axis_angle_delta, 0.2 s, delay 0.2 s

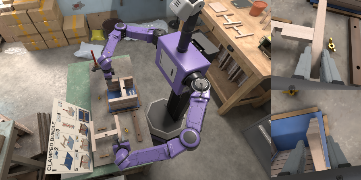R 503 -150 154, -1 0 -100, -18 -98 0, 43. L 569 261 93, -10 -73 -67, -99 13 0, 21. Base. Camera 567 557 1042, -19 -52 -83, -93 38 -2

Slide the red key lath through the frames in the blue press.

right position: 0.8 -4.8 4.6; rotation: -0.19 -0.98 0.01 6.7; gripper: 4.5
left position: -0.5 -7.1 5.4; rotation: -0.01 -0.02 1.00 15.8; gripper: 0.0
base: 0.0 0.0 0.0
